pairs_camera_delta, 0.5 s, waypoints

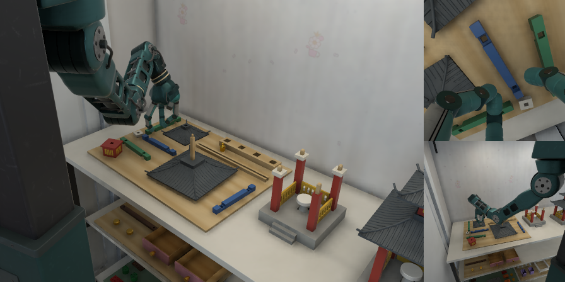R -164 -60 1371, -12 82 57, -96 -23 13, 23, tips 0 -6 152, 40 23 153, -6 3 153. Base. Camera 732, 2 -87 -50

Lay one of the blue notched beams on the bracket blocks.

position x=-6 y=+15 z=+13 rotation rx=+0.3 ry=-0.1 rz=+0.2 grip=+2 thumb thumb_x=+0 thumb_y=+11 thumb_z=-6 index index_x=+1 index_y=+0 index_z=+0 middle middle_x=+15 middle_y=-8 middle_z=-10 | base forward=+0 left=+0 turn_left=+0.0
